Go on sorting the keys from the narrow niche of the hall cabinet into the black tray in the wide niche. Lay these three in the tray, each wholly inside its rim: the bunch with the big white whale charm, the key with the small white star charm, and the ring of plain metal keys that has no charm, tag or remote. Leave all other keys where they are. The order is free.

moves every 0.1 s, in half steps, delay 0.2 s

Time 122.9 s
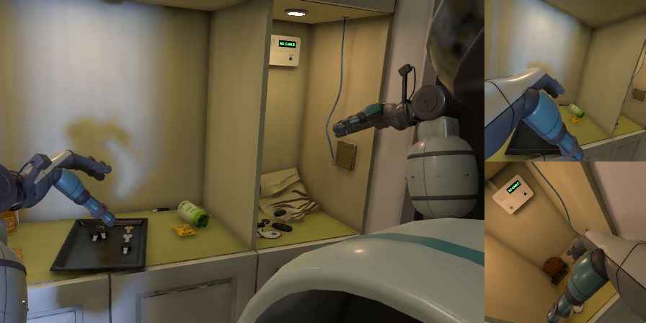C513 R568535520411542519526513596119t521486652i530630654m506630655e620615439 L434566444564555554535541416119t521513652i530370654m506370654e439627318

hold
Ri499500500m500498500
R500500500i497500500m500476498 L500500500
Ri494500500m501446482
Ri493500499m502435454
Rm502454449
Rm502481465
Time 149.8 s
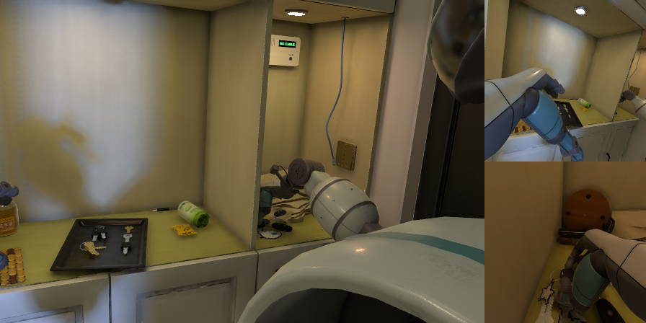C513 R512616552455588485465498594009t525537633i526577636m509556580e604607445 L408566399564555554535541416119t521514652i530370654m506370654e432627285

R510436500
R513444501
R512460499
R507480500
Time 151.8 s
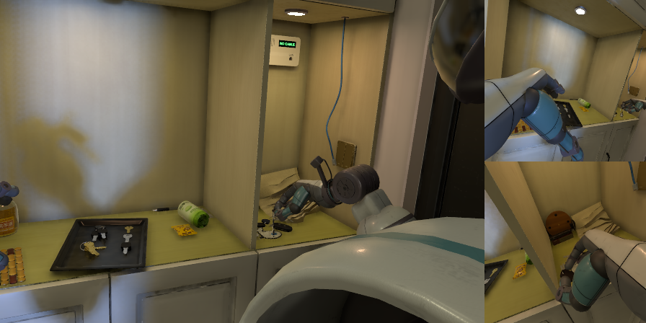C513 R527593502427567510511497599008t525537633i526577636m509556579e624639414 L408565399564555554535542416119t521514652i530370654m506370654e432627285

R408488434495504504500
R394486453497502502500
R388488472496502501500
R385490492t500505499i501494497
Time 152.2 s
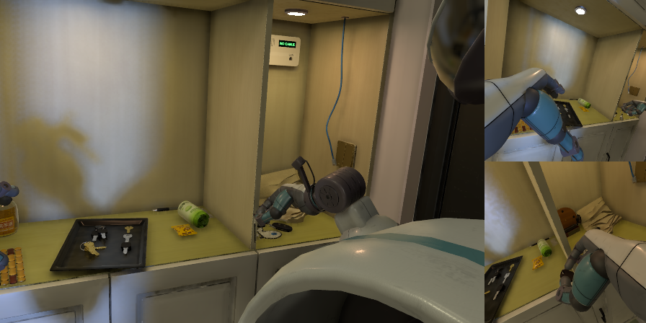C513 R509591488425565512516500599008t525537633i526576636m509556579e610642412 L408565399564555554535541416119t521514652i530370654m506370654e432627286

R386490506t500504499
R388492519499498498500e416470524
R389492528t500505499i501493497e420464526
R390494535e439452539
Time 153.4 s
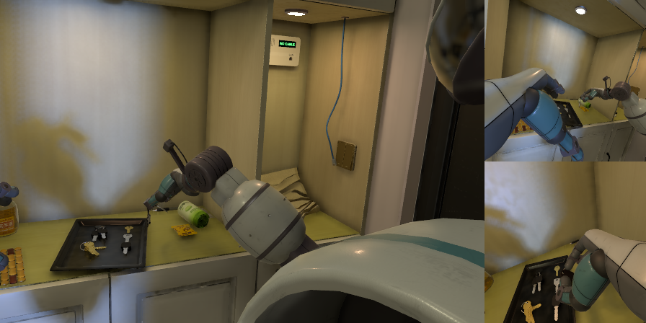C513 R439591506428569510512499599008t526538633i526576636m509556579e568611434 L408566399564555554535541416119t521514652i530370654m506370654e432627285

R413560526503496498500e440472489
R436576504504496495500e458500479
R465590483e484524477
R492582476500500497500
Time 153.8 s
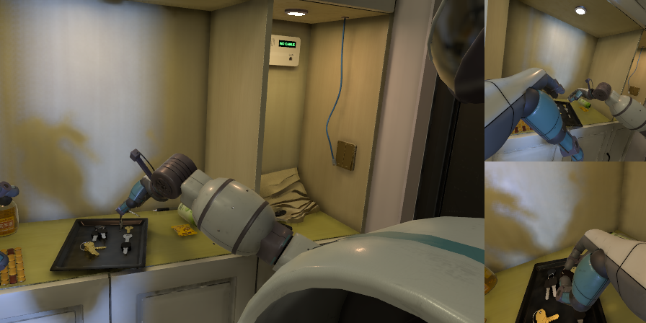C513 R423600511430571509509497600008t526538633i526576636m509556579e559604435 L408566399564555554535541416119t521514652i530370654m506370654e432627285

R502560476t499503500i501495497
R505546484499498498500t499502500m500500501
R502538489i501496497m500500502
R500518497t500502499m500499503
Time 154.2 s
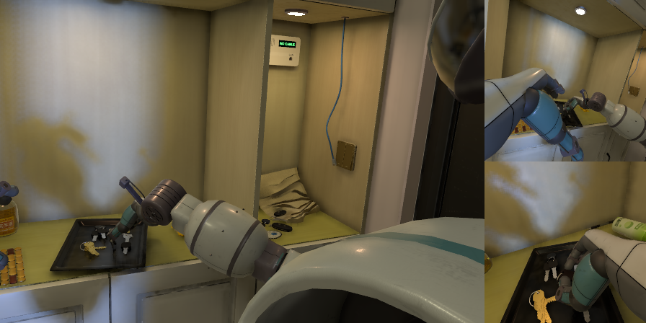C513 R420615506431572508509496600009t526537633i526576636m509556579e557609431 L408565399564555554535542416119t521514652i530370654m506370654e432627285

Rt499503499
hold
Rm500500501
Ri500497499
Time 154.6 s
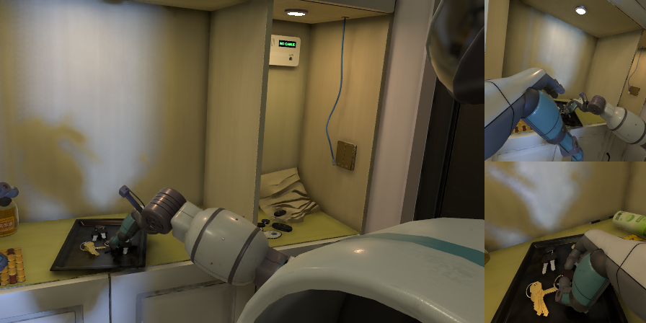C513 R420619505432573508508497600009t525536634i527576635m509555582e558611430 L408566399564555554535541416119t521514652i530370654m506370654e432627285

Rm500500501
Rt500503499i500498499
R500498500t500501500i500499500
Rt500499500i500500499m500500499
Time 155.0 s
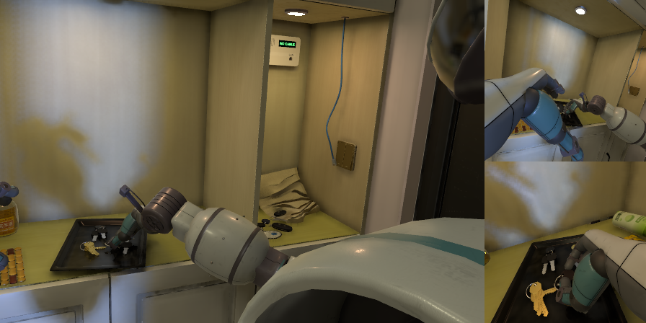C513 R421619505432573508508497600009t525536634i526576636m509555583e558611430 L408566399564555554535541416119t521514652i530370654m506370654e432627285

Ri500501500
Rt500498500
Rt500498500i500503500m500500501
Rt500497500i499504500m500500501
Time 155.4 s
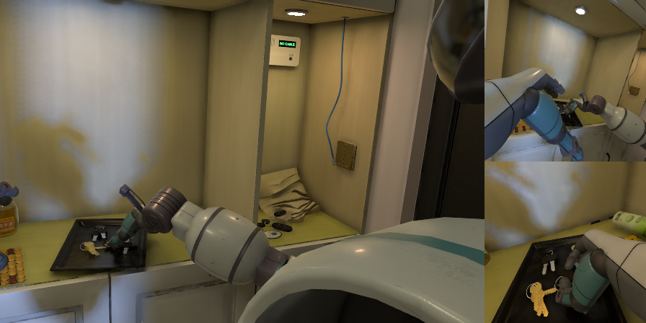C513 R421618505432573508508497600010t525535634i526577635m509555582e558611430 L408566399564555554535541416119t521514652i530370654m506370654e432627285

Rt500499500
Rt500499500i500502500
R500498500t500499500i500502500
Ri500502500m500500503
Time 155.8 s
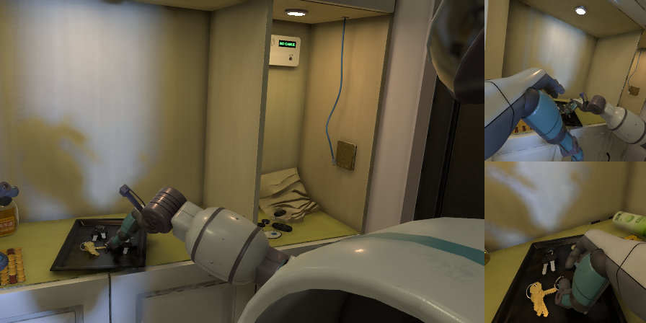C513 R421618505432573508508497600014t525533634i526581635m509555583e558611430 L408566399564555554535541416119t521514652i530370654m506370654e432627285

R500498500t500500499m500499505
R500498500m500500506
hold
hold
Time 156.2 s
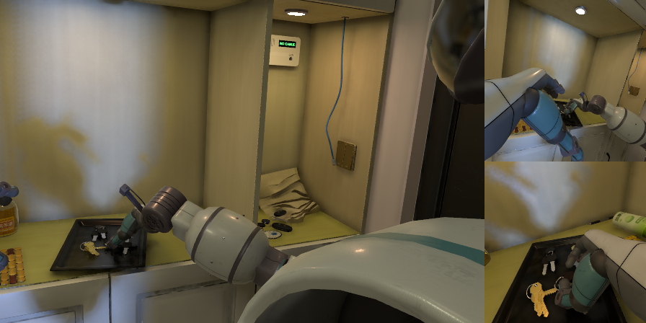C513 R421618505432573508508497600015t525533633i526583635m509554587e558611430 L408566399564555554535541416119t521514652i530370654m506370654e432627285

Rt500500501
hold
hold
hold
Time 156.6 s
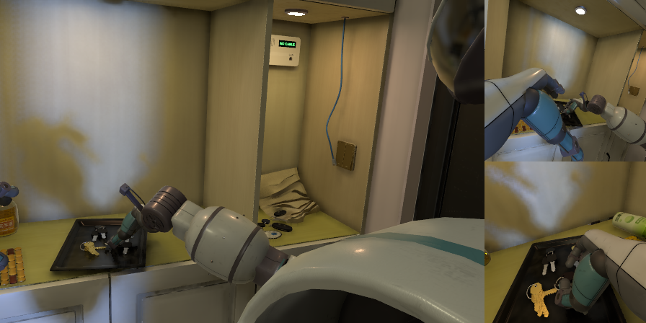C513 R421618505432573508508497600016t525533633i526583635m509555590e558611430 L408566399564555554535541416119t521514652i530370654m506370654e432627285

R504484499500498497500
R512466496502496496500
R531448492505496494500m500500501
R551444485503494490500t500499500i500502500m500500502e542492527
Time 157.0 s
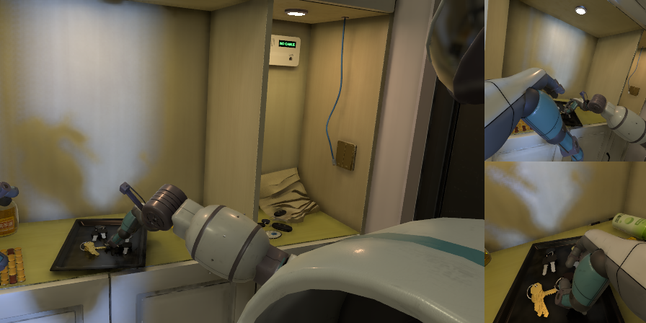C513 R421616505432573507507496600016t525533634i526583635m509555590e558611430 L408566399564555554535541416119t521514652i530370654m506370654e432627285

R566440479503492488500t500498500i500503500m500500502e552490531
R571440476503492488500t500499500i500501500m500500502e556490529
R576444472502492486500t499496500i499504500e554492527
R578448471502492486500t500499500i500501500e554490527
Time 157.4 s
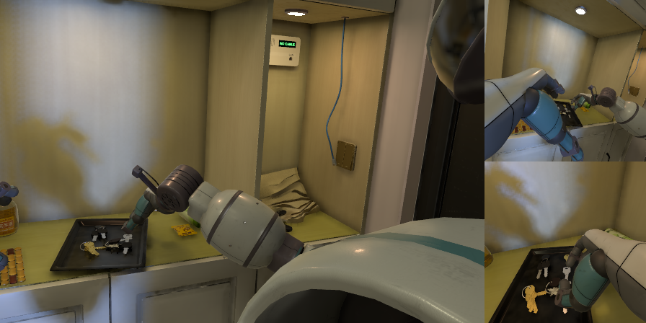C513 R433604501437577507502492600018t525532634i526585635m509555592e566609435 L408565399564555554535542416119t521514652i530370654m506370654e432627285

R579448473501492487500t500496500i499504500e556488526
R579450473501492487500t500499500i500501500e556486526
R579454473501490487500t500496500i499504500e555484525
R571460476502490489500t500499500i500501500e551486520
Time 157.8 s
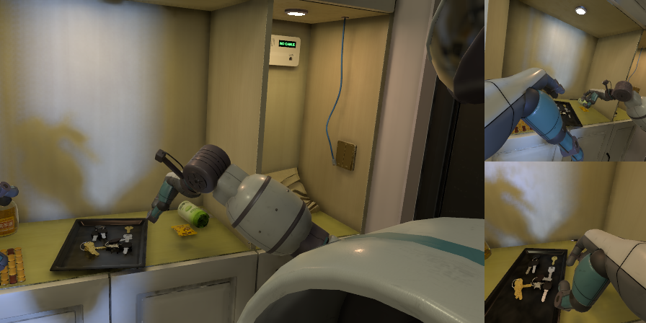C513 R449593495444582506497490599022t524529634i525588636m509555593e578608440 L408566399564555554535542416119t521514652i530370654m506370654e432627285

R556466482501492492500t500496500i499504500e539486516
R538480487500496493500t499494505i499506505e525490511
R518492494t498494505i499506506
Rt498497504i499503504
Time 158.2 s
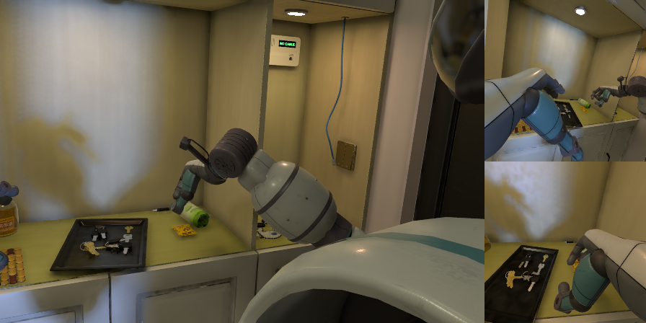C513 R463586491449586505490489599027t524525634i524592636m509555593e588605444 L408566399564555554535541416119t521514652i530370654m506370654e432627285

Rt498499502
hold
Rt500499501
R499500498t502499500e484520485
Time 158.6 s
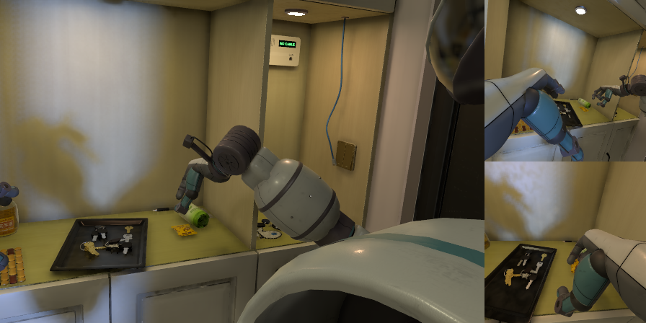C513 R465585490450587504490489599035t521520640i523596641m509555593e590605445 L408566399564555554535541416119t521514652i530370654m506370654e432627286

Re465538469
Rt501500500e456546460
Re455544458
R499502498e452542458
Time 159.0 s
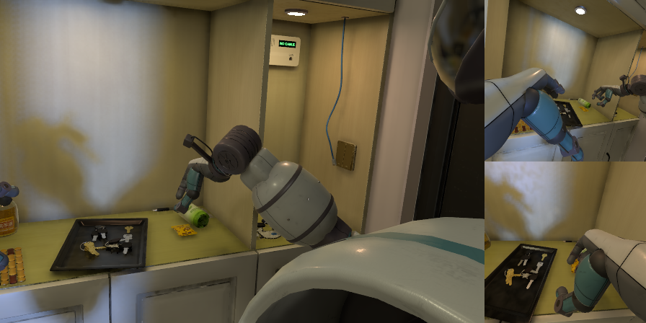C513 R465585490450586504490489599035t523520640i523596641m509555593e586609442 L408566399564555554535541416119t521514652i530370654m506370654e432627285

Re451538456
Re464528467
R500500500502500499500
hold
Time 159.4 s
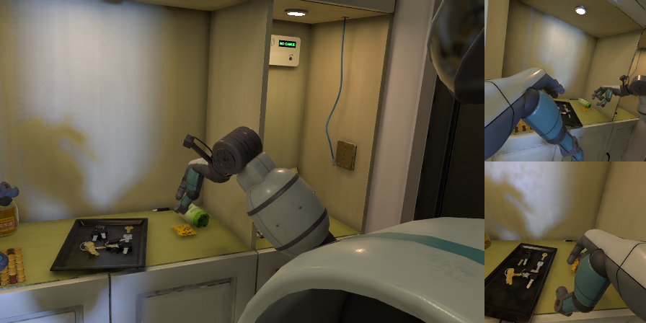C513 R465584490450586504490489599035t523520640i523596641m509555593e575618432 L408566399564555554535541416119t521514652i530370654m506370654e432627285

R501500502
hold
hold
R518496494497498502500t499498504i499503505
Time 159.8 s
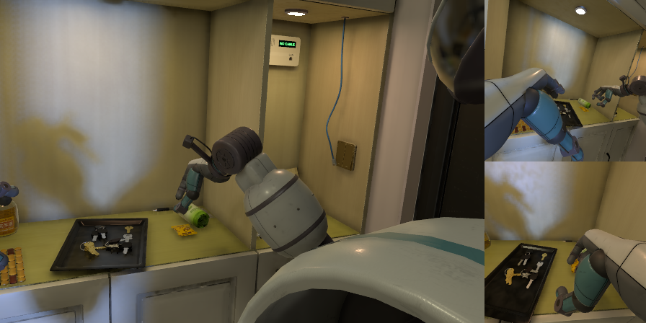C513 R465585490450587505490489599035t523520640i523596641m509555593e575619431 L408566399564555554535541416119t521514652i530370654m506370654e432627285

R542492487495498504500t499498503i499502503
R569488480493496507500t499496507i499504507
R587486474491494509500t500498504i500501501
R600488475490492510500t499497506i499503506
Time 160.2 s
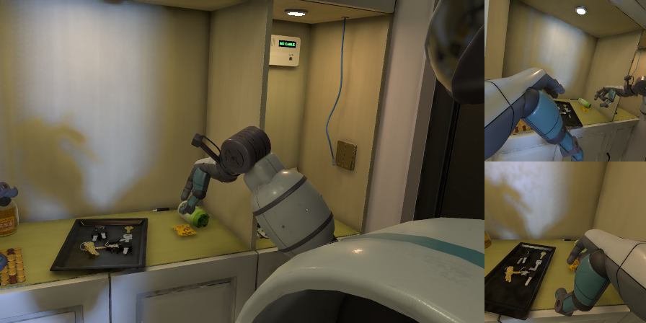C513 R470584488449586502489491599038t522518643i522599645m509555593e577620431 L408566399564555554535541416119t521514652i530370654m506370654e432627285

R604490474490490510500t500500501i500500501
R605496478493490510500t500498504i500500505
R606498483493492510500t497496504i500503504
R609502490491492509500t497497503i500505504
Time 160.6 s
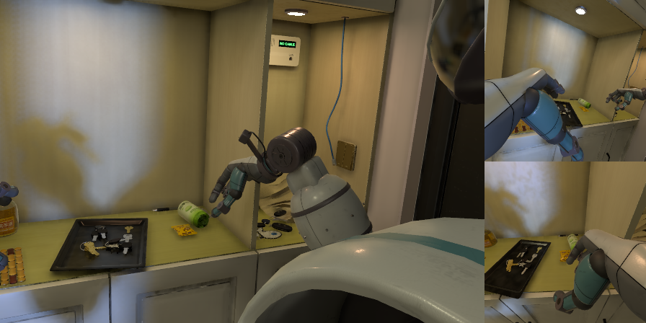C513 R491581482442581494484496599042t522515649i522601650m509555593e591627428 L408566399564555554535541416119t521514652i530370654m506370654e432627285

R609502500493492507500t500497502
R604506518492492503500t503498501
R599510537491492501500
R582516562492490499500t500499500
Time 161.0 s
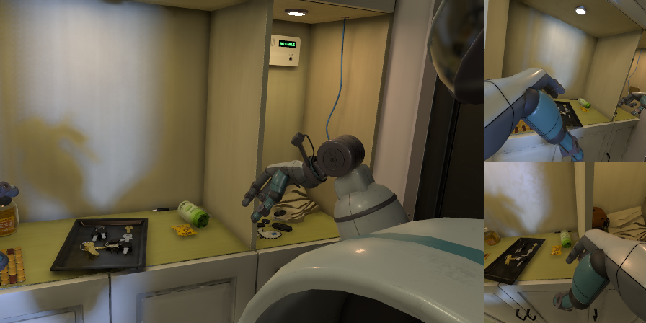C513 R513581481437577488479498598049t520511653i521606655m509555593e607633424 L408566399564555554535541416119t521514652i530370654m506370654e432627285

R563524580493488497500t499500500
R538528593496486498500
R517536599499486496500
R504540601503486493500
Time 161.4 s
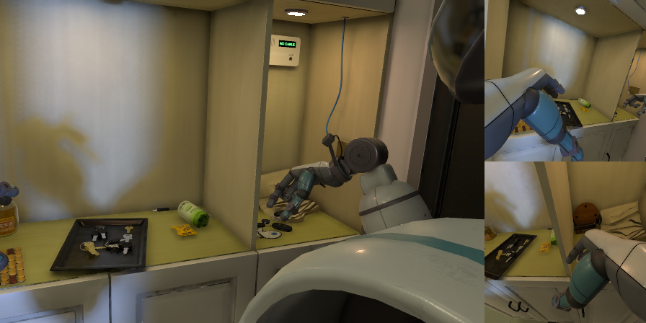C513 R529585494439577479471504596050t521510653i521606655m509555593e618631425 L408566399564555554535542416119t521514652i530370654m506370654e432627285

R494538601507486493500
R490538599509488491500
R491538597511488487500
R496538594512488486500
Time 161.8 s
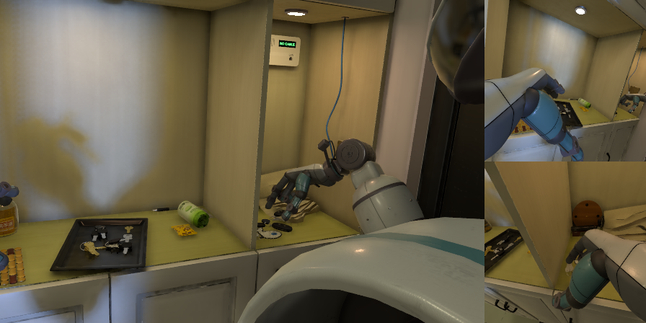C513 R530593515446580473460504592050t521510653i521606655m509555593e619624432 L408566399564555554535541416119t521514652i530370654m506370654e432627285

R502534588514490485500
R508526569513492488500
R508516546510494490500
R504508522
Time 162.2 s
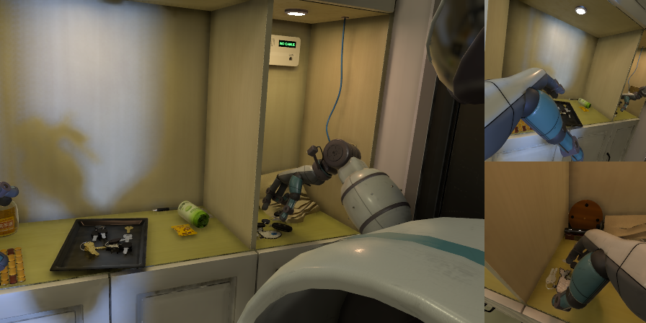C513 R531601536457587475452501588050t521510653i521606655m509555593e615612441 L408566400564555554535541416119t521514652i530370654m506370654e432627285

R500502507
hold
hold
R488512494502500499500t500499500
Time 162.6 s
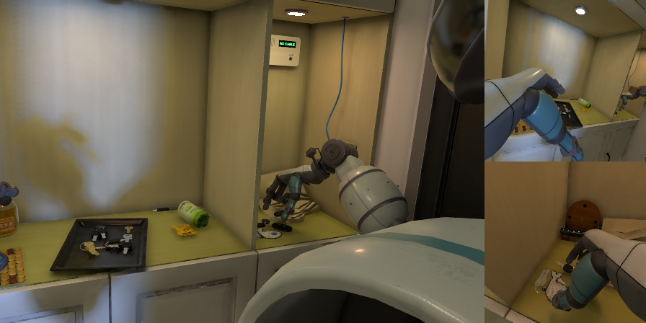C513 R531602539459588477451500587050t521510653i521606655m509555593e614610443 L408566399564555554535541416119t521514652i530370654m506370654e432627285

R479528488503498500500t500498500i500502500
R469544481503496500500
R467548482503496500500
R476548488502498499500
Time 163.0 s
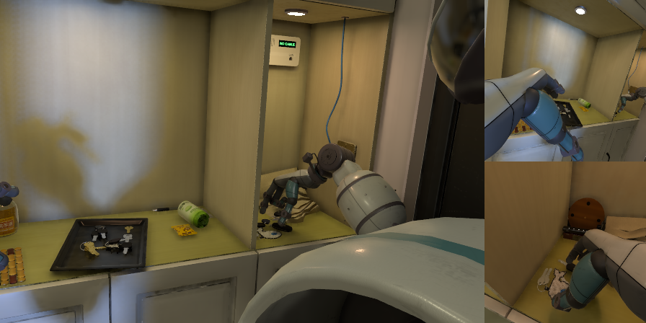C513 R529606538459589478450499587052t521509654i521607655m509555593e614612441 L408566399564555554535541416119t521514652i530370654m506370654e432627285

R489538495
R499526498
R502518499
R501508502
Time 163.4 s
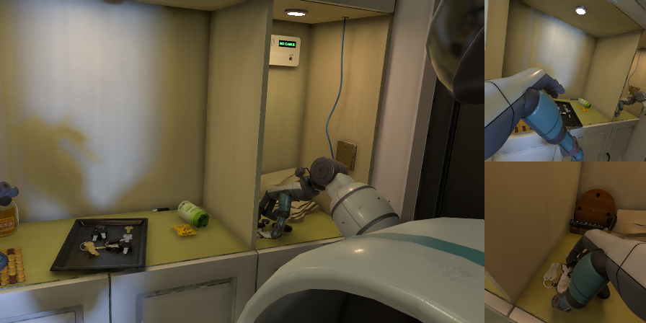C513 R524615535460589478449498586053t521508653i521608655m509555593e613617438 L408566399564555554535541416119t521514652i530370654m506370654e432627285

R500506500
hold
hold
R498506501t500501500i500499500
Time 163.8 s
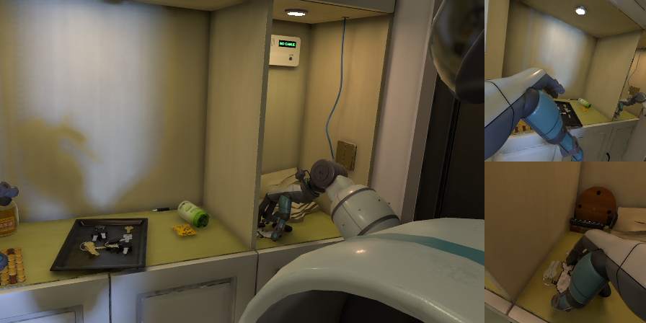C513 R525616535460589478449499586053t522508653i522608655m509555593e613617437 L408566399564555554535541416119t521514652i530370654m506370654e432627285

R497508500t500503500i500496500
R497510500t500504499
R497512500t500504498i500495497
R496514501t500506496i500495494
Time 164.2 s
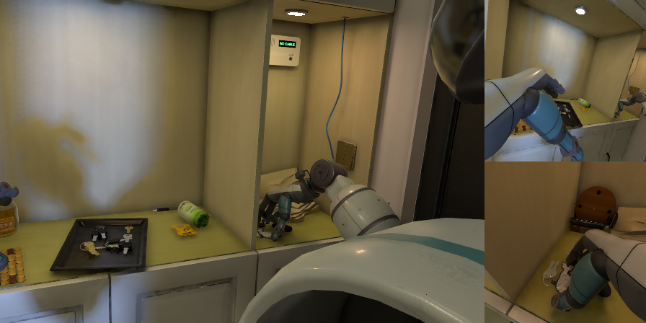C513 R525616535460589477449499586051t522509653i522605655m509555593e613617438 L408566399564555554535541416119t521514652i530370654m506370654e432627285

R494514499t499508493i500495492
Ri501496492
Rt498503496
Rt498504499i500497501
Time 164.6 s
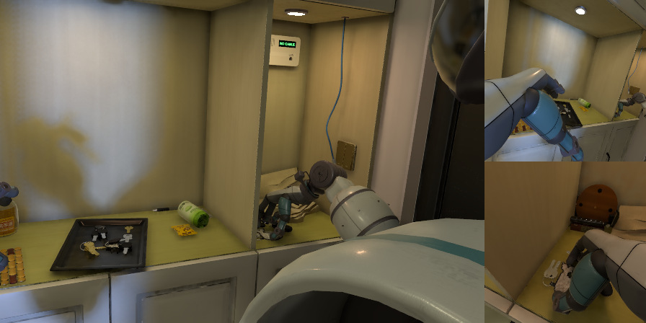C513 R524618535461589477449499586043t524514648i522600647m509555593e613618437 L408566399564555554535541416119t521514652i530370654m506370654e432627285

Rt499507499i500494503m500500498
Rt499509499i500491502m500499496
Ri501490500
Rt500508499i501491499m500500496
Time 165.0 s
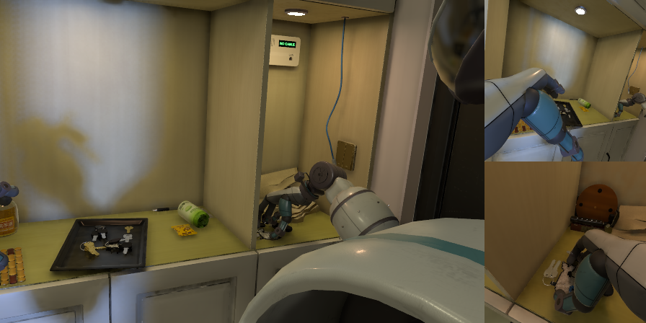C513 R524618535460589478449499586041t523516646i522601647m509555591e613618437 L408565399564555554535542416119t521514652i530370654m506370654e432627285

Rm500500496
Rm500500496
Rm500500496
hold
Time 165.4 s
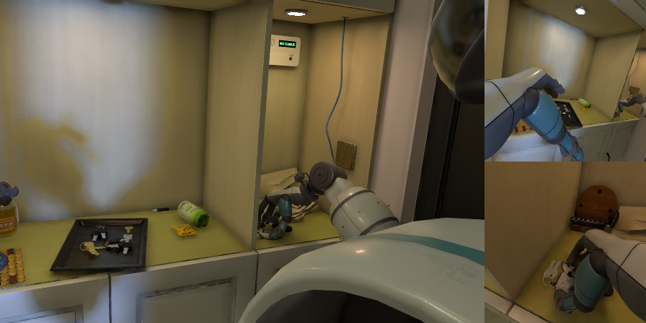C513 R524618535460589478449498586040t523517647i522600648m509554586e613618437 L408566399564555554535541416119t521514652i530370654m506370654e432627285

Rm500500496
hold
hold
Rm500501498
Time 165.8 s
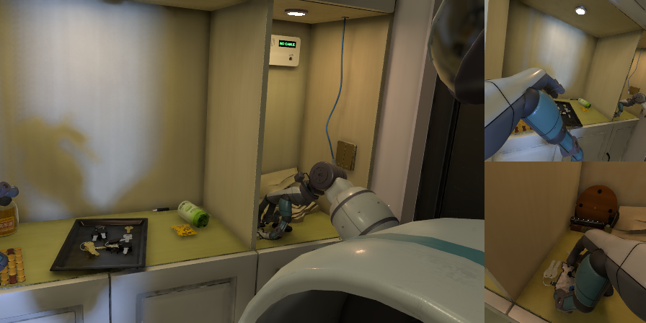C513 R524618535460589478449498586040t523517647i522601648m509554581e613618437 L408566399564555554535541416119t521514652i530370654m506370654e432627285

hold
R500502500
R501496502
R501490502
R500482500
R500474500
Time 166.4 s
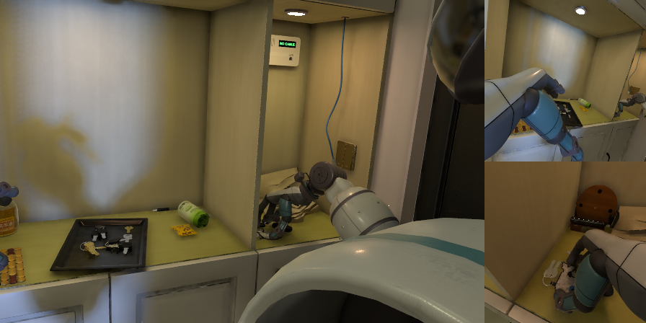C513 R524618535460589478449498586041t523517647i522601648m509555579e613618437 L408566399564555554535541416119t521514652i530370654m506370654e432627285

R500464500
R501452502
R505446504
R508446504
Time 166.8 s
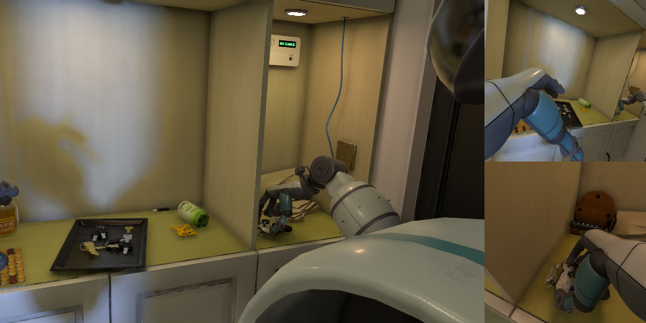C513 R524612535460589478449498586040t523517647i522601648m509555579e613616439 L408565399564555554535542416119t521514652i530370654m506370654e432627285

R510456503
R507470503
hold
R500498500
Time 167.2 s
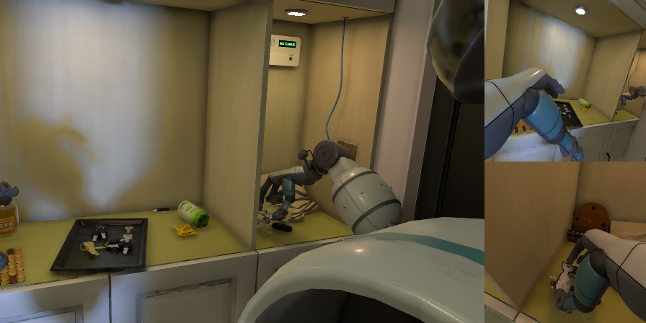C513 R525602536460589478449498586040t523517647i522601648m509555579e612611442 L408566399564555554535541416119t521514652i530370654m506370654e432627285

hold
Rt501507499m500501500
R503494493500502503500
R506484481497508507500
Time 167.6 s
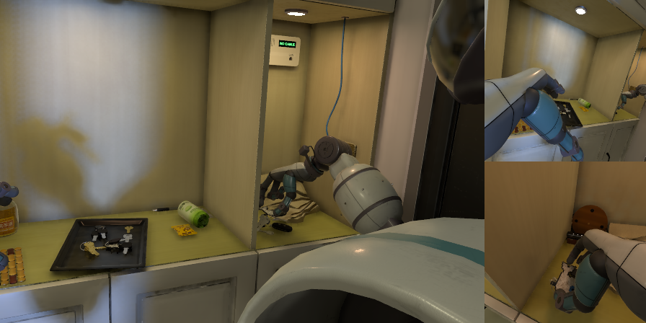C513 R526600536460589478449498586040t523517647i522601648m509555579e612610443 L408566399564555554535541416119t521514652i530370654m506370654e432627285

R509474461497514512500
R514464441493522517500
R520460422492526520500e519560452
R522462405494526519500
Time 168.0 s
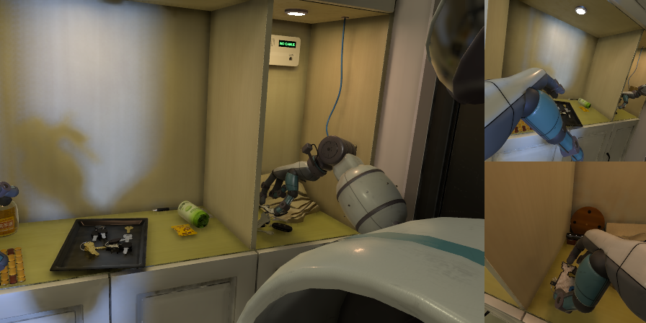C513 R527596532455587479454497589041t524517647i522600648m509556579e614614440 L408566400564555554535541416119t521514652i530370654m506370654e432627285

R517468394495522516500
R509474390495518511500
R493476391496516505500
R473480394496514505500
